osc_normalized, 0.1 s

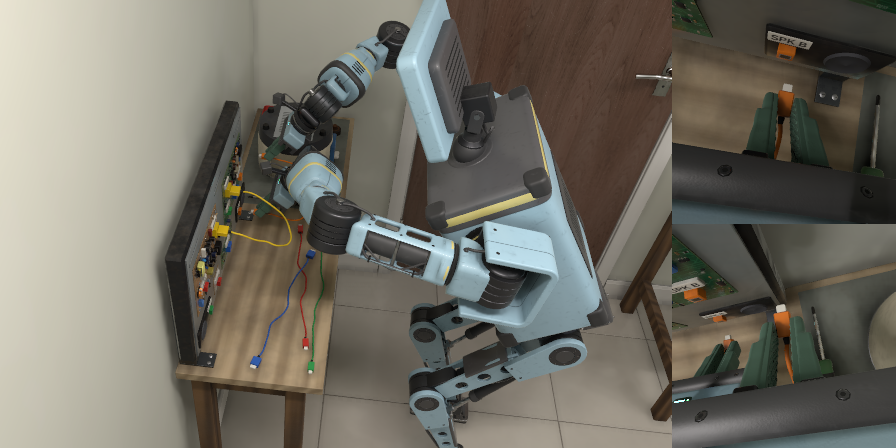R 600 -201 199, 61 1 -79, 0 -100 -1, 13. L 607 -98 93, 61 0 -79, 1 -100 1, 13. Base. Camera 372 1161 1248, 2 -73 -68, -99 -9 7

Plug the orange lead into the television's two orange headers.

[0.000, 0.000, 0.000, 0.000, 0.000, 0.000, 1.00, 0.019, 0.006, 0.003, 0.000, 0.000, 0.000, 1.00, 0.000, 0.000, 0.000]
